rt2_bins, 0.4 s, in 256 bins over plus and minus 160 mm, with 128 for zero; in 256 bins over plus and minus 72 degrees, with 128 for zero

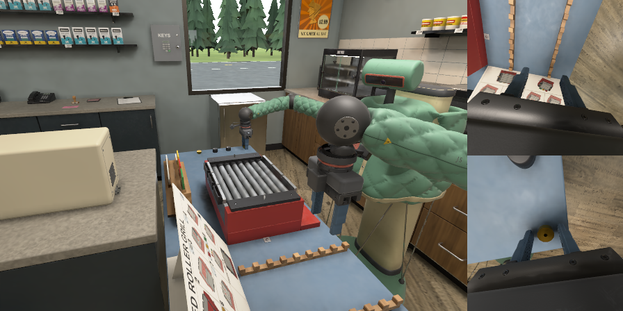R 541 -550 15, 0 0 -100, 0 -100 0, 46. L 732 533 282, 0 0 -100, 2 100 0, 59. Base. Camera 1038 898 613, -26 -88 -40, -96 28 0

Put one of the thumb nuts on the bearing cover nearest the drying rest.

0 128 128 128 128 128 127 243 128 128 128 128 128 128 117 128 128 128
